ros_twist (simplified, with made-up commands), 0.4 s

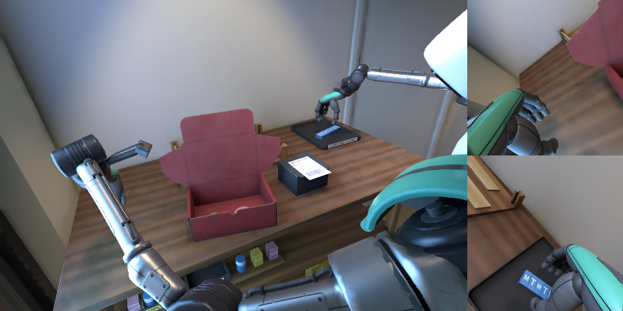R 622 -421 89, 0 0 -100, 100 -3 0, 51, tips 15 14 124, 21 80 126, 4 80 126, -12 80 122, -28 83 110. L 635 423 133, 1 0 -100, -97 25 -1, 40, tips 15 -20 124, 21 -74 125, 4 -74 125, -12 -75 122, -27 -77 109. Base. Camera 69 494 507, 70 -53 -48, -64 -77 -10

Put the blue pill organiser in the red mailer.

right_twist: {linear: {x: 0.037, y: -0.085, z: -0.022}, angular: {x: 0.00, y: 0.00, z: -0.08}}
right_gripper: {position: 0.051}
right_thumb: {thumb_x: 0.000, thumb_y: 0.000, thumb_z: 0.000}
right_index: {index_x: 0.000, index_y: 0.000, index_z: 0.000}
right_middle: {middle_x: 0.000, middle_y: 0.000, middle_z: 0.000}
right_ring: {ring_x: 0.000, ring_y: 0.000, ring_z: 0.000}
right_little: {little_x: 0.000, little_y: 0.000, little_z: 0.000}
left_twist: {linear: {x: 0.000, y: 0.000, z: 0.000}, angular: {x: 0.00, y: 0.00, z: 0.00}}
left_gripper: {position: 0.040}
left_thumb: {thumb_x: 0.000, thumb_y: 0.000, thumb_z: 0.000}
left_index: {index_x: 0.000, index_y: 0.000, index_z: 0.000}
left_middle: {middle_x: 0.000, middle_y: 0.000, middle_z: 0.000}
left_ring: {ring_x: 0.000, ring_y: 0.000, ring_z: 0.000}
left_little: {little_x: 0.000, little_y: 0.000, little_z: 0.000}
cmd_vel: {linear: {x: 0.000, y: 0.000}, angular: {z: 0.000}}
